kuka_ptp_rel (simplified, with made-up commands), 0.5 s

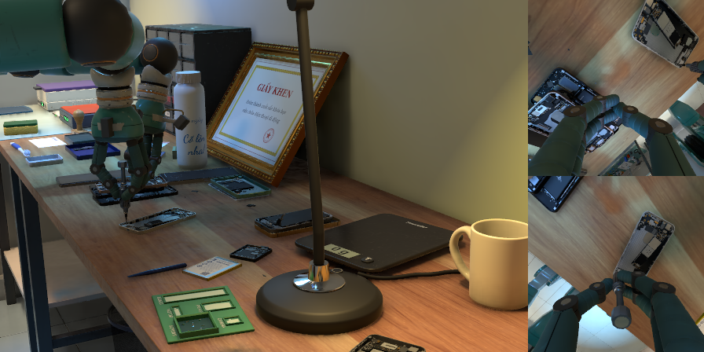R joints 112 49 -84 103 91 -80 118, 485 -63 65, 1 0 -100, 76 -65 1, 4, tips 0 -11 144, 12 10 146, -12 11 146. L joints 100 38 -64 66 -84 96 -89, 552 70 52, -28 -13 -95, -70 -65 30, 0, tips 0 5 145, 12 -3 147, -12 -5 146. Torso joints 383. Base. Camera 172 -1256 391, 43 87 -25, 90 -45 -2

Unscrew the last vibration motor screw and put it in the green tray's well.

R: PTP_REL {A1 -0.70, A2 0.30, A3 0.96, A4 0.40, A5 -0.26, A6 -0.82, A7 -53.94}
R: GRIP(0.0)
L: PTP_REL {A1 0.05, A2 0.03, A3 0.02, A4 0.05, A5 0.01, A6 0.03, A7 0.04}
